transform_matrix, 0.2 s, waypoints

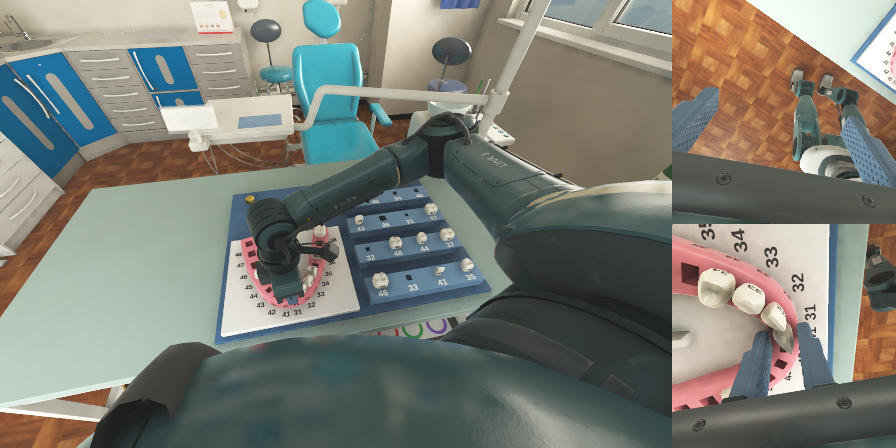R 350 -78 62, 0 1 -100, -98 21 0, 24. L 361 321 471, 0 0 -100, 0 -100 0, 110. Base. Head -30 48. Camera 97 -39 538, 58 -33 -74, -50 -87 0
right matrix: -0.210 -0.978 -0.002 0.350 -0.978 0.210 0.005 -0.078 -0.005 0.003 -1.000 0.062; gripper: 0.024
left matrix: 1.000 0.001 0.000 0.361 0.001 -1.000 -0.001 0.321 0.000 0.001 -1.000 0.471; gripper: 0.110
base: 0.000 0.000 0.000
head: -0.525 0.839

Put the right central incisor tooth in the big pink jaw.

right matrix: -0.210 -0.978 -0.002 0.350 -0.978 0.210 0.006 -0.078 -0.005 0.003 -1.000 0.073
head: -0.522 0.838
